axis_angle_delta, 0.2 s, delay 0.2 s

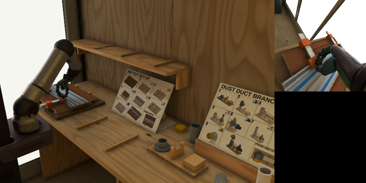R 436 380 103, 0 0 -100, -51 86 0, 26, tips 14 26 124, 25 66 126, 6 67 125, -10 43 56, -22 42 51. Base. Camera -333 -1229 811, 62 69 -37, 74 -67 -1

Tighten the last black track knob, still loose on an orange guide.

position: 0.0 -0.1 -0.1; rotation: -0.68 0.16 0.72 0.2; gripper: 3.9; thumb: 0.0 -0.7 -0.1; index: -0.1 0.7 0.0; middle: 0.0 0.7 0.0; ring: 0.0 -0.2 0.6; little: 0.0 -0.2 0.4
